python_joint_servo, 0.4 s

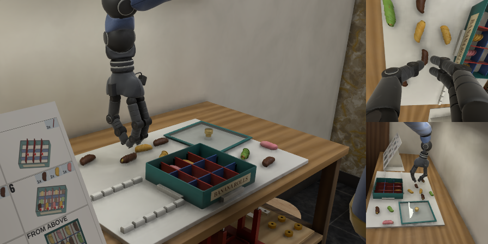R joints 102 11 -120 81 -68 22 -26, 819 -1 80, -14 -2 -99, -99 -10 14, 12, tips 0 -18 177, 15 17 178, -15 17 178. Torso joints 660. Base. Camera -30 718 533, 63 -69 -34, -72 -69 5
arm.servo_j([1.773, 0.195, -2.102, 1.416, -1.179, 0.387, -0.462])
arm.gripper.move(0.012)
arm.move_thumb(0.000, -0.018, 0.177)
arm.move_index(0.015, 0.017, 0.178)
arm.move_middle(-0.015, 0.017, 0.178)
torso.move(0.660)
base.move(0.000, 0.000, 0.000)

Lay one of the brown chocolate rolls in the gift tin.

arm.servo_j([1.733, 0.184, -2.119, 1.396, -1.153, 0.362, -0.464])
arm.gripper.move(0.005)
arm.move_thumb(0.000, -0.015, 0.177)
arm.move_index(0.015, 0.015, 0.178)
arm.move_middle(-0.015, 0.015, 0.178)
